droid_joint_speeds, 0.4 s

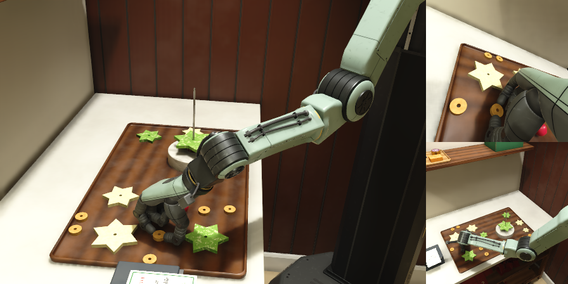R joints 8 24 65 -35 -73 78, 677 -186 3, 9 2 -100, 21 -98 0, 12, tips 22 34 129, 23 77 131, 8 52 90, -13 48 79. Torso joints 735. Base. Camera 1125 386 624, -64 -61 -47, -70 71 4

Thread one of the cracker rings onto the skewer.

[0.00, -0.02, 0.07, 0.01, -0.05, -0.03, 0.91, 0.000, -0.004, -0.003, 0.000, 0.004, -0.001, 0.000, 0.001, -0.007, 0.000, 0.000, -0.007, 0.000, 0.000, 0.000, 0.000]
